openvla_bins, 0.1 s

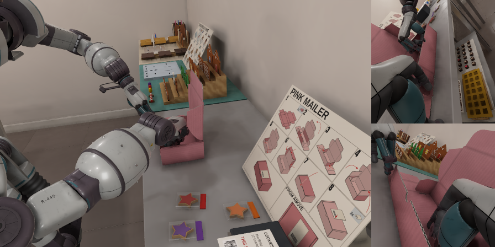R -26 78 1084, 16 67 72, 40 -71 58, 0, tips 30 54 100, 26 60 154, 8 54 93. L -164 -16 1277, 39 77 50, -53 -26 81, 44, tips 21 -14 150, 22 -102 152, 8 -54 93. Base. Camera 571, -9 -89 -45

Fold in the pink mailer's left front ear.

128 128 128 128 128 128 0 128 128 128 128 128 128 128 128 128 139 128 125 122 125 135 95 128 128 128 128 128 128 128 128 128 128 128 128
